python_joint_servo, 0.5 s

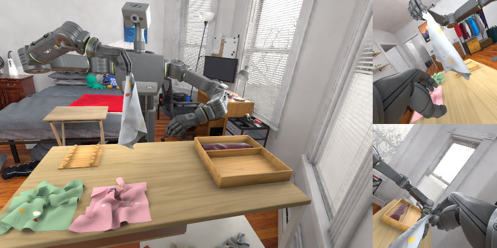R joints 93 48 -72 97 135 -55 -33, 493 -53 408, -5 51 -86, 18 85 50, 0, tips 12 38 104, 19 42 105, 3 39 104, -11 38 102, -24 40 92. L joints 70 43 -72 74 133 -65 -59, 552 121 180, -18 -42 -89, -22 90 -38, 40, tips 12 -13 104, 17 -66 105, 3 -66 105, -11 -67 103, -23 -68 92. Torso joints 727. Base. Camera 1227 -29 499, -89 26 -37, 25 96 8
right.servo_j([1.626, 0.834, -1.253, 1.695, 2.363, -0.952, -0.581])
right.gripper.move(0.000)
right.move_thumb(0.012, 0.038, 0.104)
right.move_index(0.019, 0.042, 0.105)
right.move_middle(0.003, 0.039, 0.104)
right.move_ring(-0.011, 0.038, 0.102)
right.move_little(-0.024, 0.040, 0.092)
left.servo_j([1.213, 0.749, -1.254, 1.292, 2.314, -1.136, -1.034])
left.gripper.move(0.040)
left.move_thumb(0.012, -0.013, 0.104)
left.move_index(0.017, -0.066, 0.105)
left.move_middle(0.003, -0.066, 0.105)
left.move_ring(-0.011, -0.067, 0.103)
left.move_little(-0.023, -0.068, 0.092)
torso.move(0.727)
base.move(0.000, 0.000, 0.000)

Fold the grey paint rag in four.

right.servo_j([1.605, 0.746, -1.215, 1.556, 2.492, -1.176, -0.837])
right.move_thumb(0.019, 0.075, 0.078)
right.move_index(0.014, 0.017, 0.091)
right.move_middle(0.005, 0.028, 0.098)
right.move_ring(-0.010, 0.038, 0.102)
left.servo_j([1.214, 0.639, -1.224, 1.180, 2.315, -1.265, -1.246])
left.gripper.move(0.041)
left.move_thumb(0.012, -0.012, 0.105)
left.move_little(-0.023, -0.067, 0.092)
torso.move(0.726)
